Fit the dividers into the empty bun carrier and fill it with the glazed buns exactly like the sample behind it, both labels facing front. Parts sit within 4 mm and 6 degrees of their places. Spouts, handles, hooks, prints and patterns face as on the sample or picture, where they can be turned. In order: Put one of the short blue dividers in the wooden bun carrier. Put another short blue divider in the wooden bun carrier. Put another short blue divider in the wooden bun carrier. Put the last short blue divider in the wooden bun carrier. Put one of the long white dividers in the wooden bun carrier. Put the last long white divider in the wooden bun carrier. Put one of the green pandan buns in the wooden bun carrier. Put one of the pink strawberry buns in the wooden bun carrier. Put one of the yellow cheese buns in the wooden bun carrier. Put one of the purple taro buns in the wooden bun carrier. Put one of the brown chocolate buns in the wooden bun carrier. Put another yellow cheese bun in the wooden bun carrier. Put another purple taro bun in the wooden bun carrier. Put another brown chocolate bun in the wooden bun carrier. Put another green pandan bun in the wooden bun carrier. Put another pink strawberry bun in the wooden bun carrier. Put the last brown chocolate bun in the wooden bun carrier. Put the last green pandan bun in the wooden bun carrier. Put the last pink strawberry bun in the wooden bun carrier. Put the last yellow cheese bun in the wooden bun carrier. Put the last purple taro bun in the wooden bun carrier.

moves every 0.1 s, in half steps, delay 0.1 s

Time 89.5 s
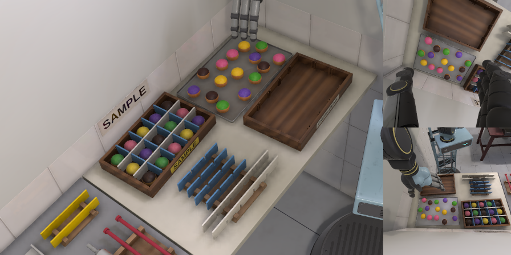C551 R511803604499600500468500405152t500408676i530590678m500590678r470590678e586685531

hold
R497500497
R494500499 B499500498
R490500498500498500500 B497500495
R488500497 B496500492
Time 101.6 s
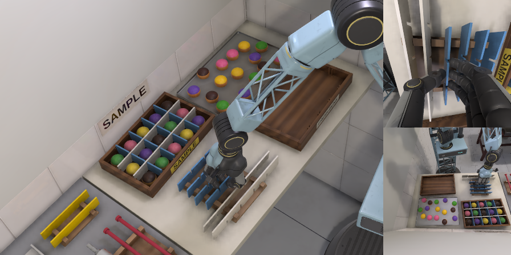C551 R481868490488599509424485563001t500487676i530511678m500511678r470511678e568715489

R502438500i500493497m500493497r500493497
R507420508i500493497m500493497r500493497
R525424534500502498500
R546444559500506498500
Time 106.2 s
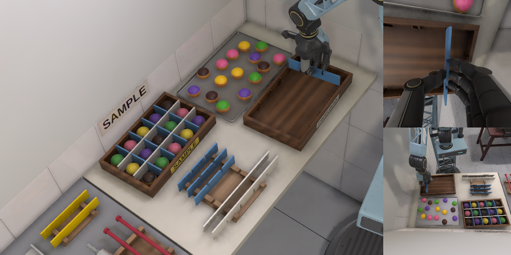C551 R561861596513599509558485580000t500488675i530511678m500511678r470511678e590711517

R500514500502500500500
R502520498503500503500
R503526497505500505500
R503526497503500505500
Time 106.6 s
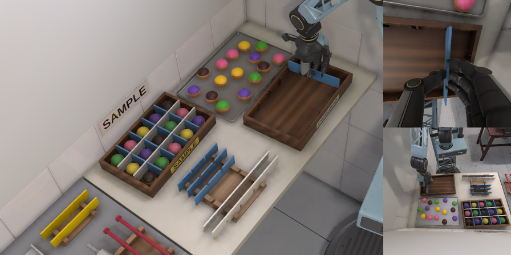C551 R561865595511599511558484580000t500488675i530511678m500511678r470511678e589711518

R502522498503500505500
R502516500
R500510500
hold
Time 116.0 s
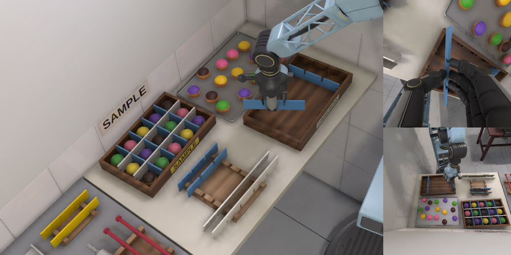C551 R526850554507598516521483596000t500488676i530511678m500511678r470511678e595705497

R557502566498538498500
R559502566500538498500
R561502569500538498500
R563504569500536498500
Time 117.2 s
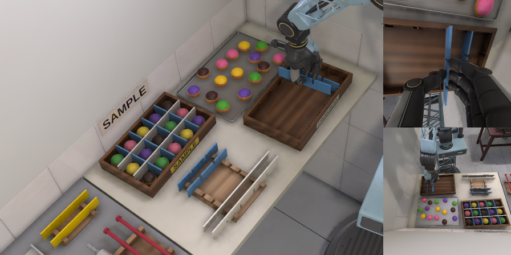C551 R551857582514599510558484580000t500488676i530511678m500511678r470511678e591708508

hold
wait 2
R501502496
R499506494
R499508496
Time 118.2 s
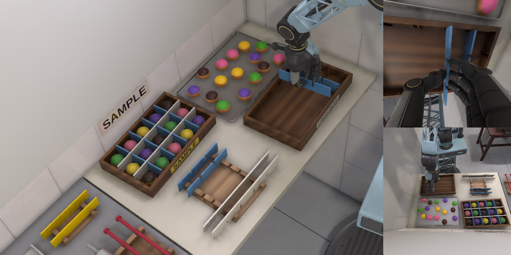C551 R551860582514599510558483580000t500488676i530511678m500511678r470511678e589709509

R498508502
R500510500
R500514500
R502522498502498502500
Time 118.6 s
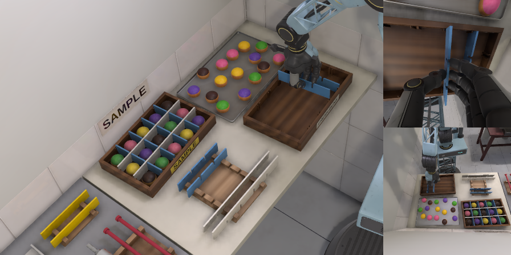C551 R551862582514599510558484580000t500488676i530511678m500511678r470511678e587710510

R503528497503498505500
R503526497505500505500
R502520498503500505500
R502516498502500502500
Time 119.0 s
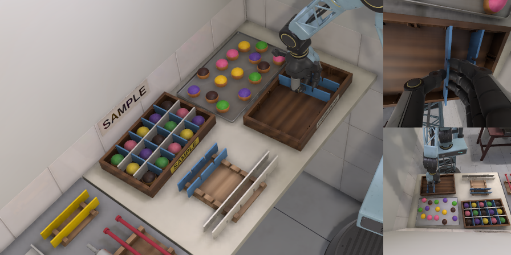C551 R551867581511599513558483580000t500488676i530511678m500511678r470511678e586710512

R500510500
R498504500
hold
hold
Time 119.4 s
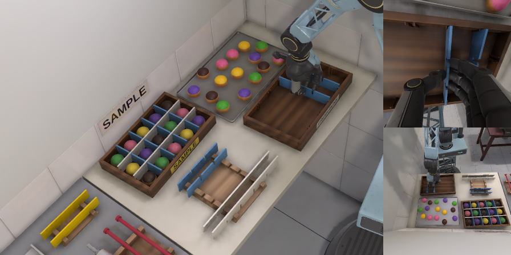C551 R551869581510599513558483580000t500488675i530511678m500511678r470511678e585711512

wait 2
Rt500506498i500496499m500496499r500496499
Rt500499500i500499500m500499500r500499500
R500500500i500501500m500501500r500501500
hold
R500500500t500500499i500501500m500501500r500501500
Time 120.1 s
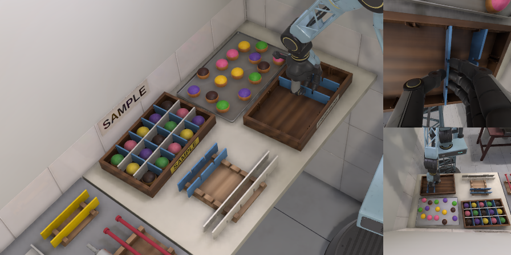C551 R551869581510599513558483580002t500486676i530512678m500512678r470511678e585711512

Rt500499500i500502500m500502500r500502500
Rt500496500i500505500m500505500r500505500
Rt500495500i500504500r500504500
R500498500t500496500m500503500
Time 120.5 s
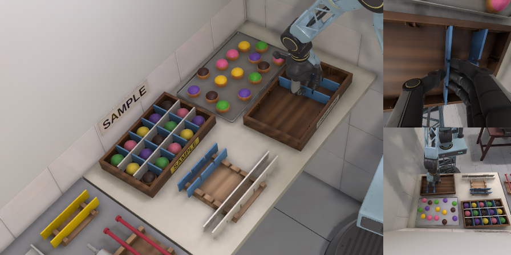C551 R551869581510599513558483580007t500484676i530515678m500515678r470515678e585711512

R500486500t500498500
R500468500r500501500
R490444492500498500500
R478430479500496500500
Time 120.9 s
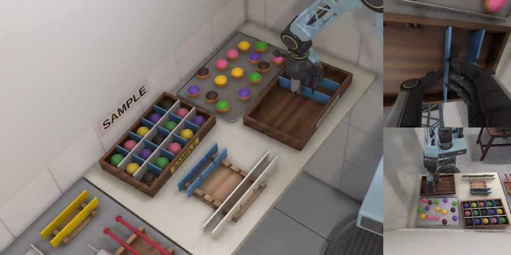C551 R551864581510599513558483580012t500481676i530516678m500517678r470517678e589709508

R460440460500486500500
R442462446500474500500
R435484443500466498500
R439494443500462498500
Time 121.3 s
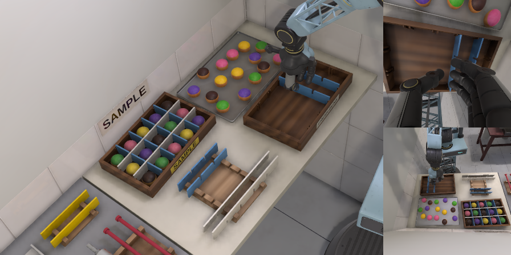C551 R543854574508599515549483585012t500481676i530517678m500517678r470517678e595706502

R441500444500462500500
R441500444500462502500
R441500444500462500500
R441500444500464500500
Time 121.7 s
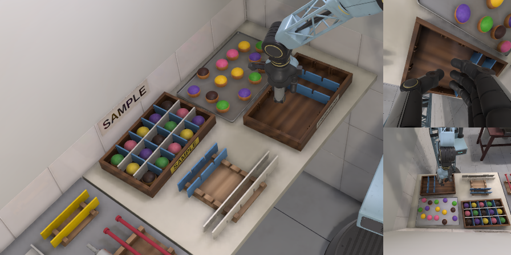C551 R530853561505598517523482596012t500481676i530517678m500517678r470517678e594706499

R441502444500464502500
R441500444500462502500
R443500444500462500500e490502498
R441500444500464500500e488502499
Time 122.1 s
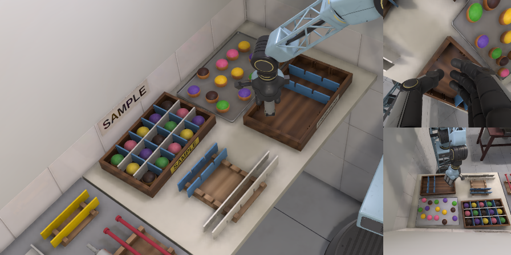C551 R516853548499598519492481598012t500481676i530517678m500517678r470517678e591706496

R440500446500464502500
R441500444500462502500
R441500444500462502500
R440500446500464502500
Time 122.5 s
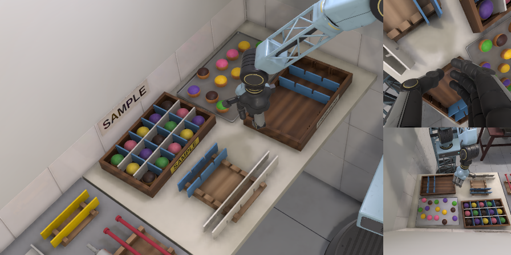C551 R503853535494598518466481592012t500481676i530517678m500517678r470517678e587707496

R442500446500464502500
R442500446502462502500
R441500444502462502500
R441500444500464500500
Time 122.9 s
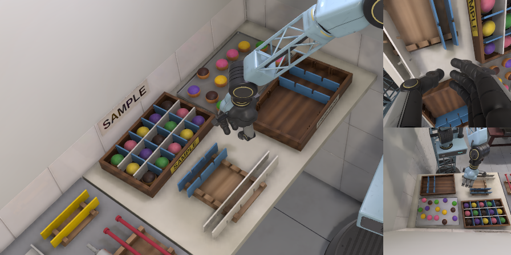C551 R490853523488598517442480579012t500481676i530517678m500517678r470517678e582709495

R435500441500466500500
R430502435500470502500
R430506435500480502500
R435510443
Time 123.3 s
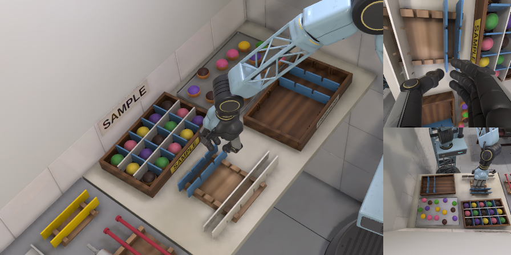C551 R476853510485598514425479563012t500481676i530517678m500517678r470517678e574712494

R450514458
R470516477
R487510493
R496504499
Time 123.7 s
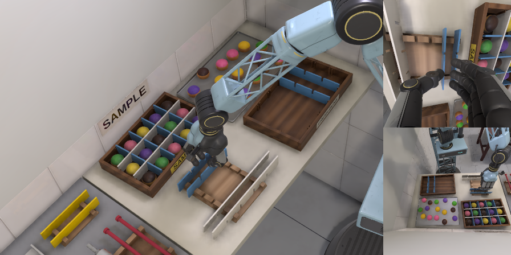C551 R467856502484598514424479562012t500481676i530517678m500517678r470517678e567715493

hold
hold
hold
R500514500
R500528498
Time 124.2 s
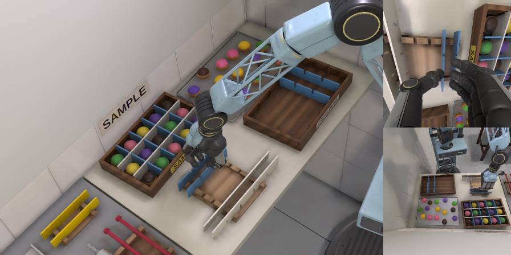C551 R466856502484598513424479562012t500481676i530517678m500517678r470517678e566716493

R500542498
R502548500
R500542500
R500530500
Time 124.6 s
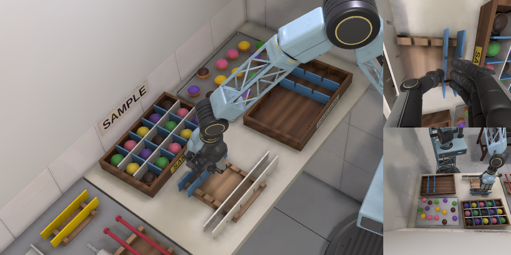C551 R466866502484598513424479562012t500481676i530517678m500517678r470517678e561719493

R500516500
hold
hold
hold
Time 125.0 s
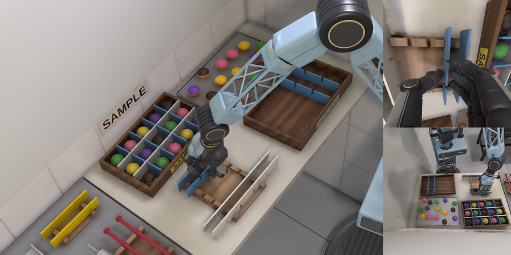C551 R466869502484598513424479562012t500481676i530517678m500517678r470517678e559720493

R502500500t500503500i500497500m500497500r500496500
R502502500t500505500i500495500m500495500r500495500
R500502500r500495500
Rt500505500i500495500m500495500r500495500
Rt500505500i500495500m500495500r500495500
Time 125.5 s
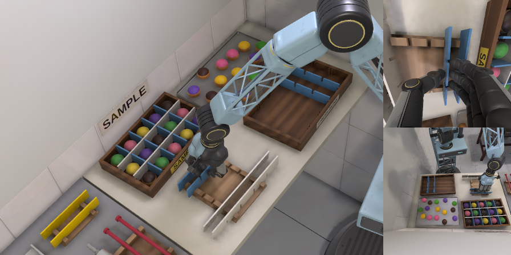C551 R466869502484598513424479562004t500485676i530512678m500512678r470512678e559720493

Rt500499500i500495500m500495500r500495500
Rt500503498i500498499m500499499r500498499
R500498500t500509496i500497498m500497498r500497498
R500484500t500516493i500495497m500495497r500495497
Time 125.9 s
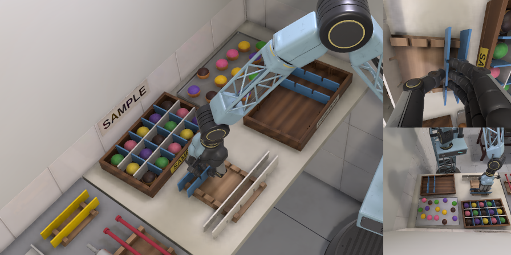C551 R466869502484598513424479562002t500485676i530510678m500510678r470510678e559720493

R500464500i500494497m500494497r500494497
R502436502i500493497m500493497r500493497
R508420508500502500500
R531424527500508500500
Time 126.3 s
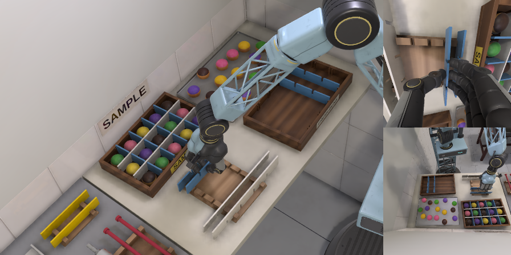C551 R466859502484598513424479562000t500487676i530510678m500510678r470510678e567715492

R554444545500518498500
R560470554498528498500e549478509
R556488551498534498500
R555498549500536498500
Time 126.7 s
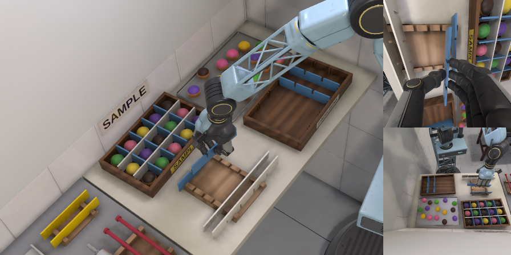C551 R477849512486598515435480573000t500487676i530510678m500510678r470510678e578710493

R555500547500538498500
R555500547501538496500
R555500549501538496500
R553500549500538498500
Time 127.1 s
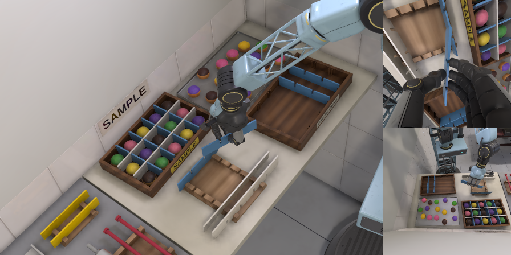C551 R489849522493598518457481588000t500487676i530510678m500510678r470510678e583708493

R555500549500536498500
R555502549498536498500
R555500547498538498500
R555500549500538498500
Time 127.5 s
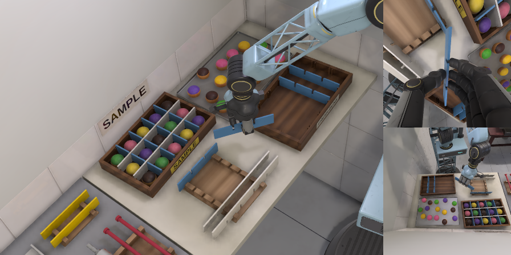C551 R501849532499598518483482597000t500487676i530510678m500510678r470510678e587707494

R555500549500538498500
R555502549498536498500
R555502549498536498500
R555500549500538498500
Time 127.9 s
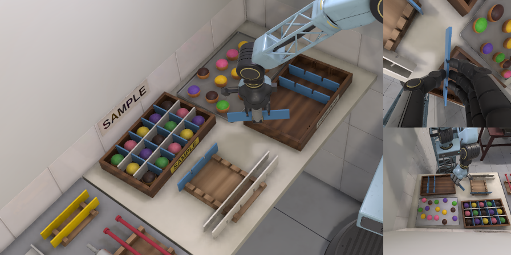C551 R511850542504598517507483598000t500487676i530510678m500510678r470510678e589706495

R553500549500538498500
R555500549498538498500
R555502549498536498500
R556502551500536498500
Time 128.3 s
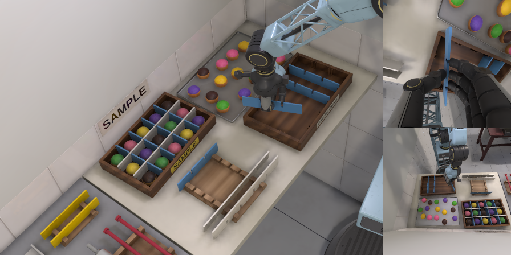C551 R524850554510599514537484591000t500487676i530510678m500510678r470510678e591706498

R560504552500536500500
R562512555498526500500
R560520554500514498500
R539528535500506498500
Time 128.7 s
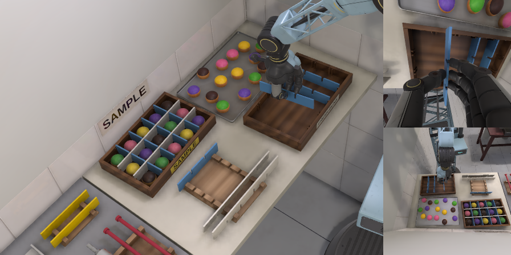C551 R537852565513599510556484581000t500487676i530510678m500510678r470510678e592706501

R519528515
R505520503
hold
R500502500
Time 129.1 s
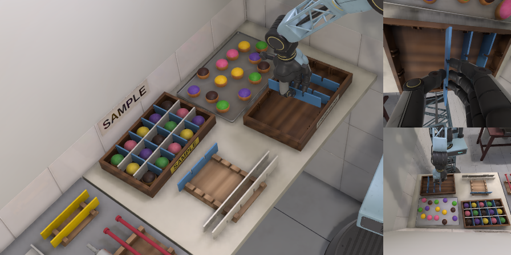C551 R541857569514599510557484580000t500487676i530510678m500510678r470510678e590707503

hold
hold
hold
hold
R498502498
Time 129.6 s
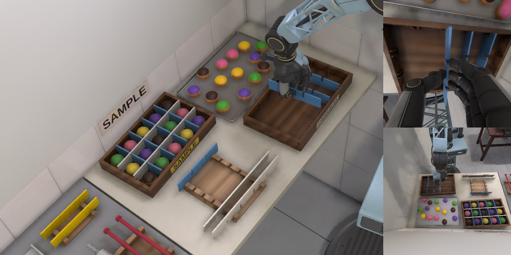C551 R541857569514599510557484580000t500487676i530510678m500510678r470510678e589707503

R497506493500502502500
R497510495
R500510498
R500508500
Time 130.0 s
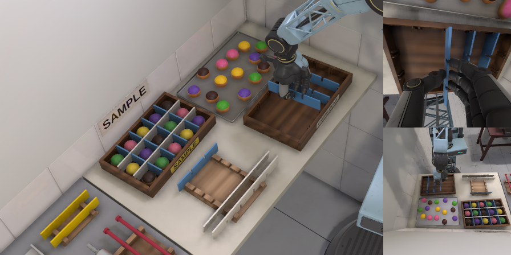C551 R541859568513599510558484580000t500487676i530510678m500510678r470510678e589708504

R500508500
R498510502
R497510503
R500512502
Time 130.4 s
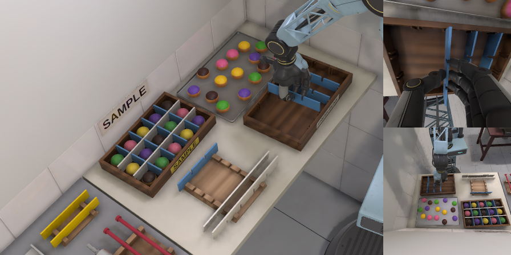C551 R541861568513599510558484580000t500487676i530510678m500510678r470510678e587708504

R500514500
R502520498503500505500
R502524498505500505500
R502526498505500505500
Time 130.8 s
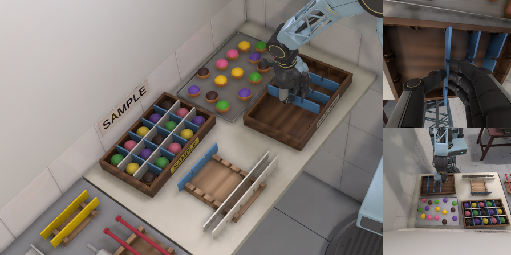C551 R541865568511599512559484579000t500487676i530510678m500510678r470510678e585709506

R500524498
R502516498502500502500
R502510498
hold
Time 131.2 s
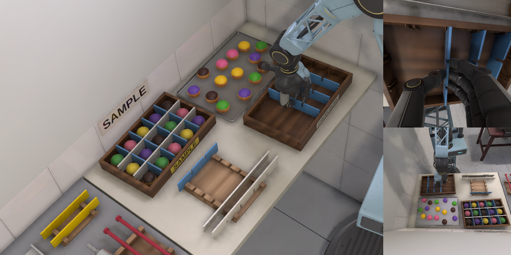C551 R541869568509599513559484579000t500487675i530510678m500510678r470510678e583710506

R500502500
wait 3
R500500500t500507498i500496499m500497499r500496499
Rt500499500i500499500m500499500r500499500
Ri500501500m500501500r500501500
R500500500
Rt500500499i500501500m500501500r500501500
Rt500499500i500502500m500502500r500501500
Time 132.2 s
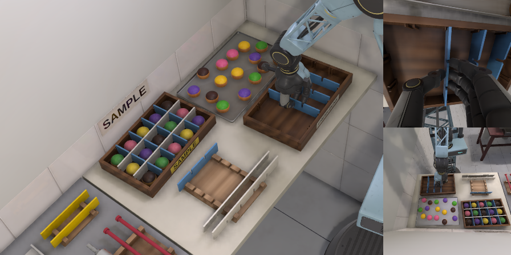C551 R541869568509599513559484579003t500485676i530512678m500512678r470512678e583710506

Rt500496500i500505500m500505500r500505500
Rt500495500
Rt500497500
R500488500
